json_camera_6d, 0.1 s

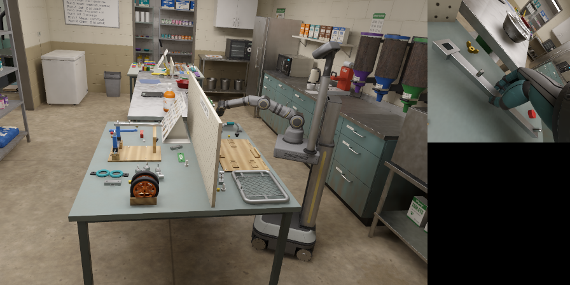R 13 -143 2445, -8 92 39, -20 -40 90, 11, tips 13 28 104, 18 52 105, 3 52 105. Base. Camera 831, 8 -92 -38
{"arm": {"position": [0.013, -0.143, 2.445], "rotation": [-0.977, 0.007, -0.211, -0.196, -0.396, 0.897], "gripper": 0.011, "thumb": [0.013, 0.028, 0.104], "index": [0.018, 0.052, 0.105], "middle": [0.003, 0.052, 0.105]}, "base": [0.000, 0.000, 0.000]}

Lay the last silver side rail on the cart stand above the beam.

{"arm": {"position": [0.020, -0.187, 2.426], "rotation": [-0.976, 0.010, -0.219, -0.205, -0.396, 0.895], "gripper": 0.000, "thumb": [0.014, 0.040, 0.100], "index": [0.017, 0.045, 0.103], "middle": [0.003, 0.048, 0.103]}, "base": [0.000, 0.000, 0.000]}
